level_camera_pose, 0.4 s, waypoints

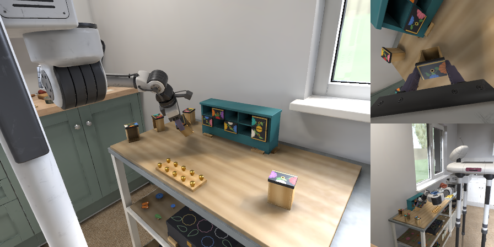R -46 313 824, 27 86 43, 15 41 -90, 59. Base. Camera 427, -3 36 93, 100 8 0
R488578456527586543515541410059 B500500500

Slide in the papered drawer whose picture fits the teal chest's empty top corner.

R496577457554557562555532423044
